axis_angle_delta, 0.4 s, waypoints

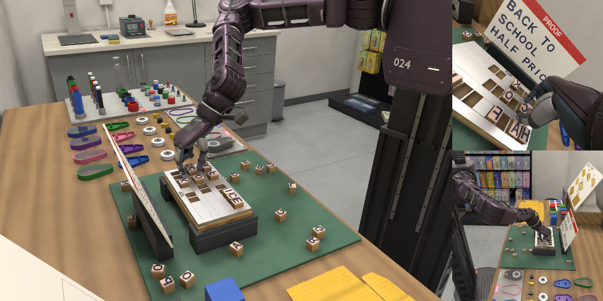R 486 -283 87, 0 -1 -100, 97 -23 0, 13, tips 13 22 104, 13 58 105, 6 38 53, -8 35 47, -18 35 43. Base. Camera 867 297 491, -57 -68 -46, -77 64 0

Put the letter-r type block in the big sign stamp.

position: -0.2 0.5 1.9; gripper: 1.7; thumb: 0.0 -0.4 0.0; middle: 0.0 0.0 0.0; ring: 0.0 -0.1 0.1; little: 0.1 -0.1 0.1
base: 0.0 0.0 0.0
